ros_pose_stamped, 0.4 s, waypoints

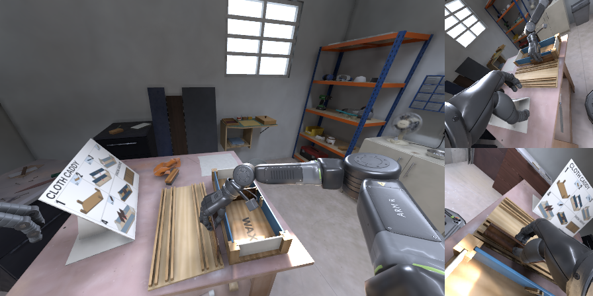R 427 -143 68, 1 5 -100, 14 99 5, 1, tips 15 38 124, 23 54 125, 6 54 126, -10 41 58, -21 40 52. L 369 242 274, 10 -19 -98, -46 86 -21, 54, tips 15 -12 124, 24 -81 125, 6 -81 125, -10 -40 66, -21 -39 60. Base. Head -23 24. Camera 95 -35 543, 83 -35 -44, -39 -92 1
right_pose: {position: {x: 0.4268, y: -0.1433, z: 0.0681}, orientation: {x: 0.069, y: 0.997, z: 0.023, w: 0.002}}
right_gripper: {position: 0.0010}
right_thumb: {thumb_x: 0.0149, thumb_y: 0.0381, thumb_z: 0.1242}
right_index: {index_x: 0.0232, index_y: 0.0542, index_z: 0.1250}
right_middle: {middle_x: 0.0057, middle_y: 0.0541, middle_z: 0.1255}
right_ring: {ring_x: -0.0095, ring_y: 0.0408, ring_z: 0.0577}
right_little: {little_x: -0.0214, little_y: 0.0402, little_z: 0.0520}
left_pose: {position: {x: 0.3686, y: 0.2416, z: 0.2739}, orientation: {x: -0.240, y: 0.965, z: -0.103, w: 0.025}}
left_gripper: {position: 0.0539}
left_thumb: {thumb_x: 0.0151, thumb_y: -0.0122, thumb_z: 0.1240}
left_index: {index_x: 0.0237, index_y: -0.0814, index_z: 0.1251}
left_middle: {middle_x: 0.0059, middle_y: -0.0808, middle_z: 0.1248}
left_ring: {ring_x: -0.0097, ring_y: -0.0404, ring_z: 0.0661}
left_little: {little_x: -0.0215, little_y: -0.0389, little_z: 0.0598}
base: {forward: 0.0000, left: 0.0000, turn_left: 0.000}
head: {pan: -0.396, tilt: 0.425}

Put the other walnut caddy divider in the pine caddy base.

right_pose: {position: {x: 0.4305, y: -0.1542, z: 0.1358}, orientation: {x: 0.132, y: 0.991, z: 0.023, w: 0.004}}
right_gripper: {position: 0.0003}
right_thumb: {thumb_x: 0.0169, thumb_y: 0.0534, thumb_z: 0.1189}
right_index: {index_x: 0.0218, index_y: 0.0473, index_z: 0.1222}
right_middle: {middle_x: 0.0053, middle_y: 0.0460, middle_z: 0.1215}
right_ring: {ring_x: -0.0102, ring_y: 0.0424, ring_z: 0.0561}
right_little: {little_x: -0.0215, little_y: 0.0415, little_z: 0.0509}
left_pose: {position: {x: 0.3684, y: 0.2419, z: 0.2740}, orientation: {x: -0.240, y: 0.965, z: -0.104, w: 0.025}}
left_gripper: {position: 0.0544}
left_thumb: {thumb_x: 0.0152, thumb_y: -0.0119, thumb_z: 0.1240}
left_index: {index_x: 0.0236, index_y: -0.0816, index_z: 0.1251}
left_middle: {middle_x: 0.0058, middle_y: -0.0810, middle_z: 0.1248}
left_ring: {ring_x: -0.0097, ring_y: -0.0405, ring_z: 0.0662}
left_little: {little_x: -0.0213, little_y: -0.0389, little_z: 0.0598}
